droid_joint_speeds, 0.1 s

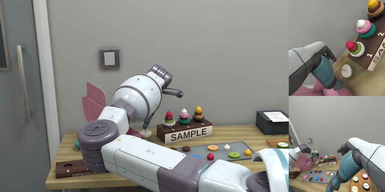R joints 93 33 -17 130 67 -81 69, 634 -30 310, 7 78 -63, 94 15 29, 119, tips 21 -14 152, 30 130 154, 6 130 155. L joints 125 60 -77 84 55 -76 22, 891 527 91, -3 34 -94, -100 -7 1, 49, tips 22 -10 153, 22 -106 155, 8 -54 93. Torso joints 276. Base. Camera -534 402 660, 95 9 -31, 8 -100 -2

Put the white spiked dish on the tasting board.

[0.00, 0.00, 0.00, -0.01, 0.00, 0.00, 0.00, 0.00, 0.000, 0.000, 0.000, 0.000, 0.000, 0.000, 0.000, 0.000, 0.000, -0.03, 0.00, 0.00, 0.00, -0.01, 0.02, 0.01, 0.58, 0.000, 0.000, 0.000, 0.000, 0.000, 0.000, 0.000, 0.000, 0.000, -0.001, 0.000, 0.000, 0.00]
